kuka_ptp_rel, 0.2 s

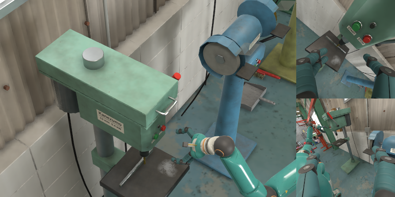R joints 12 64 85 139 -45 77 -70, 238 -273 1252, 59 79 -17, 75 -62 -22, 126, tips 0 -75 146, 12 74 147, -12 74 147. L joints 39 87 40 82 -101 94 -52, 490 598 1235, 79 -2 -61, 40 -74 54, 89, tips 0 54 146, 12 -53 147, -12 -53 147. Torso joints 436. Camera -88 1562 2709, 40 -55 -73, -81 -58 -2

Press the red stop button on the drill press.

L: PTP_REL {A1 1.45, A2 1.93, A3 -3.33, A4 -3.07, A5 0.72, A6 -0.40, A7 1.04}
L: GRIP(89.9)
